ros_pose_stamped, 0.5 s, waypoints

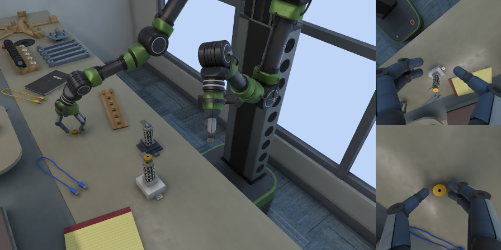R 718 -265 23, 0 0 -100, -89 46 0, 36, tips 0 -27 145, 12 26 147, -12 26 147. L 443 301 262, 0 0 -100, 64 77 0, 55, tips 0 37 134, 12 -35 135, -12 -36 135. Base. Camera 904 810 848, -46 -62 -63, -81 59 1
right_pose: {position: {x: 0.7177, y: -0.2654, z: 0.0231}, orientation: {x: 0.518, y: -0.855, z: 0.000, w: 0.000}}
right_gripper: {position: 0.0360}
right_thumb: {thumb_x: 0.0000, thumb_y: -0.0270, thumb_z: 0.1454}
right_index: {index_x: 0.0115, index_y: 0.0260, index_z: 0.1466}
right_middle: {middle_x: -0.0115, middle_y: 0.0262, middle_z: 0.1465}
left_pose: {position: {x: 0.4427, y: 0.3007, z: 0.2620}, orientation: {x: 0.338, y: 0.941, z: -0.001, w: 0.000}}
left_gripper: {position: 0.0547}
left_thumb: {thumb_x: 0.0000, thumb_y: 0.0366, thumb_z: 0.1339}
left_index: {index_x: 0.0115, index_y: -0.0348, index_z: 0.1352}
left_middle: {middle_x: -0.0115, middle_y: -0.0356, middle_z: 0.1354}
base: {forward: 0.0000, left: 0.0000, turn_left: 0.000}

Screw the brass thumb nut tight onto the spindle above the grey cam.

right_pose: {position: {x: 0.7173, y: -0.2655, z: 0.0175}, orientation: {x: 0.517, y: -0.856, z: 0.000, w: 0.000}}
right_gripper: {position: 0.0172}
right_thumb: {thumb_x: 0.0000, thumb_y: -0.0168, thumb_z: 0.1454}
right_index: {index_x: 0.0115, index_y: 0.0161, index_z: 0.1466}
right_middle: {middle_x: -0.0115, middle_y: 0.0163, middle_z: 0.1465}
left_pose: {position: {x: 0.4426, y: 0.3008, z: 0.2620}, orientation: {x: 0.338, y: 0.941, z: -0.002, w: 0.000}}
left_gripper: {position: 0.0551}
left_thumb: {thumb_x: 0.0000, thumb_y: 0.0368, thumb_z: 0.1339}
left_index: {index_x: 0.0115, index_y: -0.0351, index_z: 0.1353}
left_middle: {middle_x: -0.0115, middle_y: -0.0359, middle_z: 0.1350}
base: {forward: 0.0000, left: 0.0001, turn_left: 0.000}
